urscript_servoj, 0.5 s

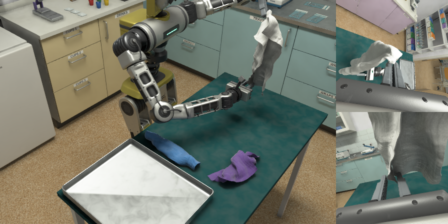R joints 42 11 -65 81 118 -28 -77, 435 180 149, 8 99 -9, 100 -8 0, 24. L joints 104 57 -57 107 103 -80 56, 450 163 498, 53 -55 -64, -21 -82 53, 3. Torso joints 477. Base. Camera 881 -1111 1003, -45 64 -62, 81 58 1
servoj([0.7266, 0.2001, -1.1365, 1.4092, 2.0639, -0.4917, -1.3488]) # right
rq_move(199) # right
servoj([1.8170, 0.9866, -0.9947, 1.8627, 1.8032, -1.4046, 0.9747]) # left
rq_move(249) # left
set_torso([0.477])
set_base([0.000, 0.000, 0.0000])

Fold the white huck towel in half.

servoj([0.7279, 0.2008, -1.1374, 1.4096, 2.0632, -0.4911, -1.3464]) # right
rq_move(220) # right
servoj([1.8169, 0.9868, -0.9945, 1.8628, 1.8033, -1.4044, 0.9739]) # left
rq_move(247) # left
set_base([0.000, 0.000, -0.0001])
